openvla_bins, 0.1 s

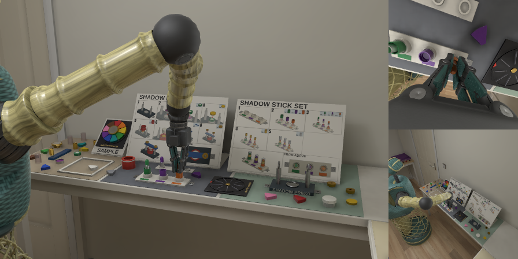R -55 136 1463, 0 96 27, 94 9 -32, 11. Base. Camera 584, -1 -96 -27

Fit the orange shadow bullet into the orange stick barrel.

128 128 128 128 128 128 106 128 128 128
